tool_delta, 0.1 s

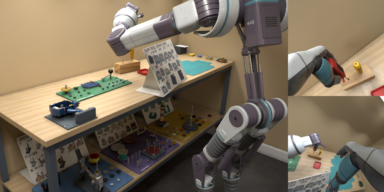R 165 17 1769, 0 100 0, -44 0 90, 119, tips 21 -14 152, 30 130 154, 6 130 155. L -140 357 1942, 2 100 0, 68 -2 -73, 36, tips 21 -29 153, 29 -84 154, 5 -86 154. Base. Camera 584, 1 37 93, 100 -3 0

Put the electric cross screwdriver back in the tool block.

R500500500t500500500 L500500499500500500485t503466489i500522493m500512496 B500500500
